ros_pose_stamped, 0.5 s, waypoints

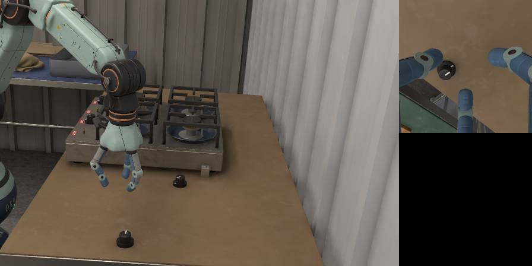R 421 -278 123, -2 3 -100, 95 32 -1, 54, tips 0 -35 147, 31 17 147, -30 17 147. Base. Camera 587 -1282 659, 1 93 -37, 100 2 7
pose: {position: {x: 0.4214, y: -0.2780, z: 0.1233}, orientation: {x: -0.582, y: -0.813, z: -0.006, w: 0.017}}
gripper: {position: 0.0539}
thumb: {thumb_x: 0.0000, thumb_y: -0.0352, thumb_z: 0.1467}
index: {index_x: 0.0305, index_y: 0.0173, index_z: 0.1470}
middle: {middle_x: -0.0300, middle_y: 0.0174, middle_z: 0.1467}
base: {forward: 0.0000, left: 0.0000, turn_left: 0.000}

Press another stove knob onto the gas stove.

pose: {position: {x: 0.4489, y: -0.3537, z: 0.0630}, orientation: {x: -0.692, y: -0.722, z: -0.001, w: 0.002}}
thumb: {thumb_x: 0.0000, thumb_y: -0.0342, thumb_z: 0.1466}
index: {index_x: 0.0306, index_y: 0.0173, index_z: 0.1470}
middle: {middle_x: -0.0296, middle_y: 0.0170, middle_z: 0.1467}
base: {forward: 0.0008, left: 0.0000, turn_left: 0.000}
